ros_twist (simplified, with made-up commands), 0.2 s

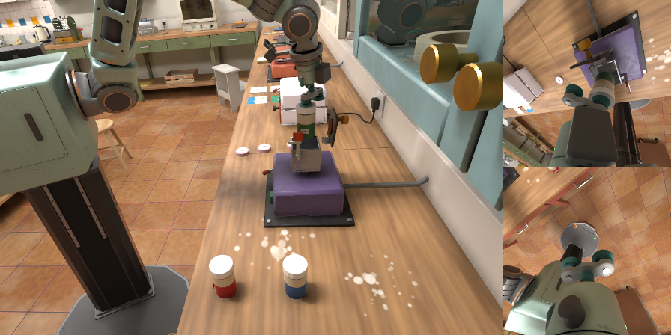R 383 68 451, 0 3 -100, 72 -70 -2, 40. L 322 672 266, -7 21 -98, 37 -90 -22, 0. Camera 909 287 533, -80 29 -53, 39 91 -9

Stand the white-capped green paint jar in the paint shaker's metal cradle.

right_twist: {linear: {x: 0.000, y: 0.000, z: 0.000}, angular: {x: 0.00, y: 0.00, z: 0.00}}
right_gripper: {position: 0.040}
left_twist: {linear: {x: -0.008, y: 0.006, z: -0.028}, angular: {x: -0.04, y: 0.02, z: 0.13}}
left_gripper: {position: 0.000}
